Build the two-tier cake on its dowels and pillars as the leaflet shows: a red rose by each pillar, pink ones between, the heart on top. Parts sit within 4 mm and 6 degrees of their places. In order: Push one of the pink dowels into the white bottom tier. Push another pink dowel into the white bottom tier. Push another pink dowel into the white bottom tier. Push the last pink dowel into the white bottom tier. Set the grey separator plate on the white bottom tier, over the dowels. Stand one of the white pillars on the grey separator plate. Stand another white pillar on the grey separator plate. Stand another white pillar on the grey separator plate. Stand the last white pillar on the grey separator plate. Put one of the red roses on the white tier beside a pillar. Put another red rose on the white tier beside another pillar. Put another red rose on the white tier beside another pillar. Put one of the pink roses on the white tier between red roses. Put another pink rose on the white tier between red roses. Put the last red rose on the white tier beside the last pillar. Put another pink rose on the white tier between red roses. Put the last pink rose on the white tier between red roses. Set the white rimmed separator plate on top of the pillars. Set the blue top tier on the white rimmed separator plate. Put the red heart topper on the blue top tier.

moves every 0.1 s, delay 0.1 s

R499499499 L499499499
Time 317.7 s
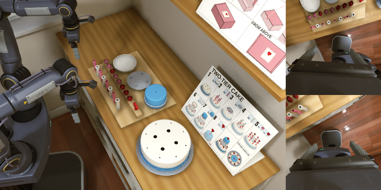C550 R429733425500600500515500401110e375668368 L420721502499600500514501401110e342670510

R499497499 L499497499
R499490500e500491500 L499490499e500491500
R499482500e500482500 L499481500e500482500
R499475500e500477500 L499475500e500477500
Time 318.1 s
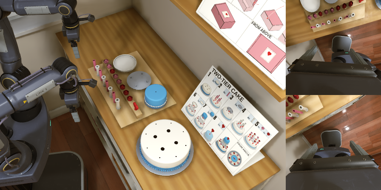C550 R429729425500600500515500401110e375665368 L420717502499600500514500401110e342667510

R498474499e500479500 L499474500e501479500
R499476499e500479500 L499476499e501479500
R499479500e500479500 L499479499e500479500
R499485500e501479501 L499485499e499479500
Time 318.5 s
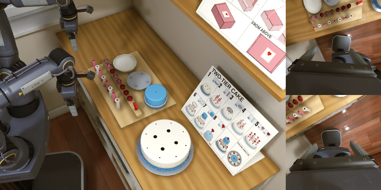C550 R429719425500600500515500401110e375656368 L420707502499600500514500401110e343658510

Re501487500 Le499487500
hold
hold
hold
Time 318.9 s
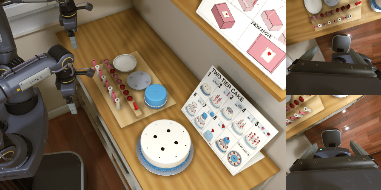C550 R429717425500600500515500401110e375653368 L420705502499600500514500401110e342654510

hold
R495500495 L501504498500500500460
R489501490 L506511496500500500460
R481502481 L513523493500500500460
R473504474 L519532490500501499500
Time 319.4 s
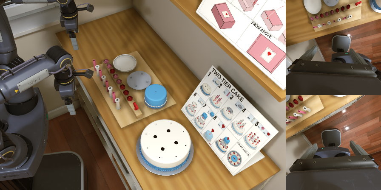C550 R427718423500600500515500401110e374653366 L421708502499600500514500401110e344654510

R467505468 L523540488500501499460
R465505466 L525542488500501500460
R463505465500500500500 L526543488500501500460
R464506466 L526543488500501499471
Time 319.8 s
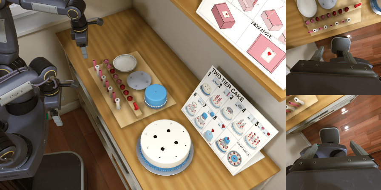C550 R413720409500600500515500401110e358656350 L432725497499600500513500401051e358655508

R463506465 L526543488
R464506466 L525542488
R468505470 L526543488500501499500
R473504475 L526544488
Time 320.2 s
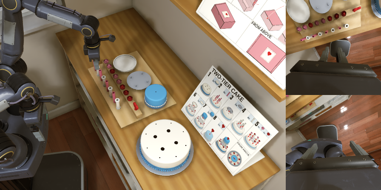C550 R399723395501600501515500401110e342664337 L443744492499600500512500401030e373659506

R481502483e483516484 L525544490
R488501489 L523545491500501499500
R494500495 L518541493
L513535495
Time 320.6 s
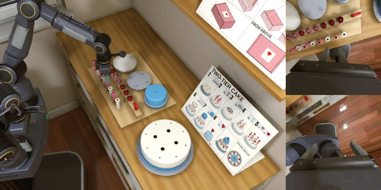C550 R392724388500600500515500401110e337669333 L453763488499600500510500401030e388667503

L507525497
L502516498
L499507499
L499501500
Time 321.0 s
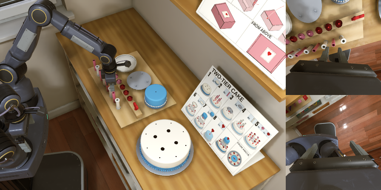C550 R392724388500600500515500401110e337669333 L456773486500600500510500401030e393670502

hold
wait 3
R497499500 L498498501
hold
hold
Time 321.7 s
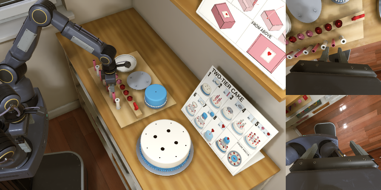C550 R392724388500600500515500401110e337669332 L456772487500600500510500401030e393670502

hold
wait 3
L500505500
L500512500
L500518500499500500500
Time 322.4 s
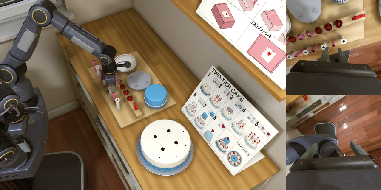C550 R392724388500600500515500401110e337669332 L456775486500600500510500401030e394671502

L499520500
L499517500
L499512500
L499506500
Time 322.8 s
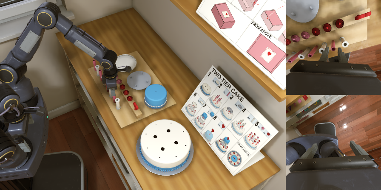C550 R392724388500600500515500401110e337669332 L457782486500600499510499401030e398673502

hold
hold
L499500501500500500470
hold
hold
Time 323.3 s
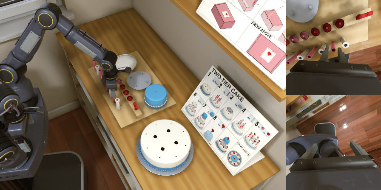C550 R392724388500600500515500401110e337669332 L456783487500600499510499401028e398674502

L499499500
hold
hold
L499498500
L499492500
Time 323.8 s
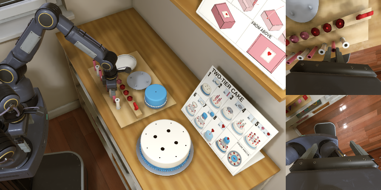C550 R392724388500600500515500401110e337669332 L456783487500600499510499401014e398674502

L499483500
L499472499
L500463496500501499500
L500455488500504499500
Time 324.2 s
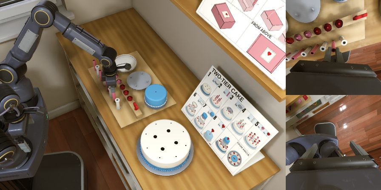C550 R392724388500600500515500401110e337669332 L457772486500600499510499400014e393670502

L500454477500507498500
L501464463500510498500
L503477451500513497500
L503491445500515496500
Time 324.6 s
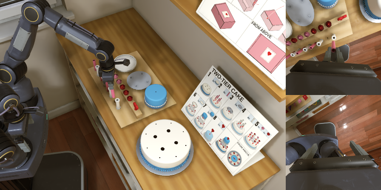C550 R392724388500600500515500401110e337669332 L458757472503600499496499400014e389665497

L503499443500516495500
L503501441499515496500
L502499442499513497500
L502494447499510497500
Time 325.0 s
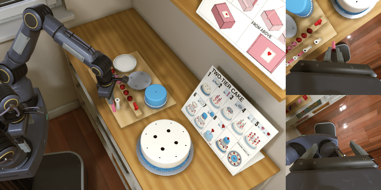C550 R392724388500600500515500401110e337669332 L460757447508600498475500403014e393667487

L501490455499506497500
L500490469499503499500
L500492481
L500496492
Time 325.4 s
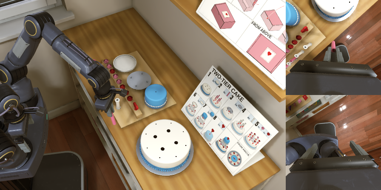C550 R392724388500600500515500401110e337669332 L461754433510599497469500405014e396669480

hold
hold
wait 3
L498499502
hold
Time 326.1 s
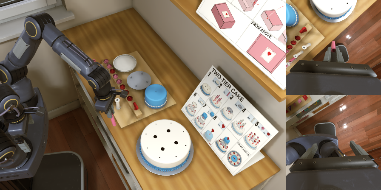C550 R392724388500600500515500401110e337669332 L461753432510599496469500405014e396669479

hold
hold
hold
B503496503
B509488509
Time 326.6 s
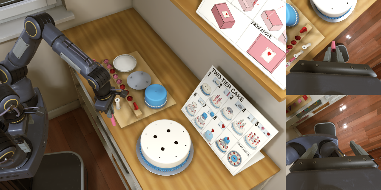C550 R392724388500600500515500401110e338669332 L461753433510599496469500405014e396669479

B516478515
B522470521
B528463526
B533457531
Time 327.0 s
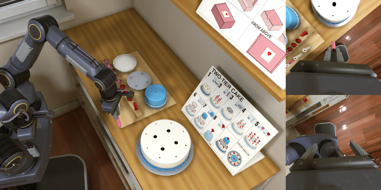C550 R405724381500600500521500402110e354669322 L471753430510599497475500403014e403669473

B538452535
B540449537
B543445539
B543444540
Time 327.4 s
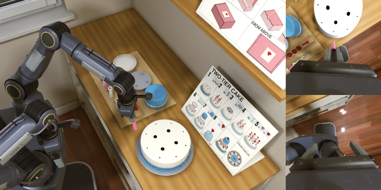C550 R430724371500600500531500405110e385669307 L490753426511599498485500401014e418669462

B543445539
R498499502 B542447539
B538452535
L497499502500500499500 B534455532
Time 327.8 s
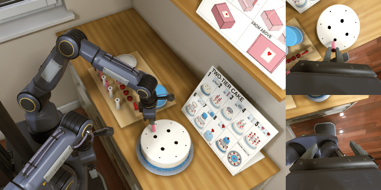C550 R457724363500600500541500409110e419669295 L510753424511599499496500400014e435669452

B529461527
B523469522
B517478516
B510486510
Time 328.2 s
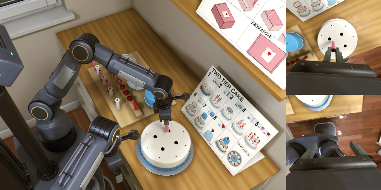C550 R473724359500600500547500412110e440669289 L523754424511599500503500400014e445668447

hold
L498499500
hold
hold
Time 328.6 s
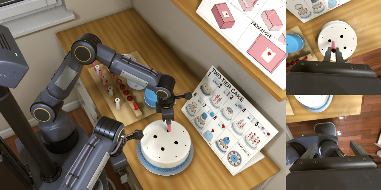C550 R474724359500600500548500412110e442669288 L523753424511599500503500400014e446668446

hold
hold
hold
L502499493500502499500
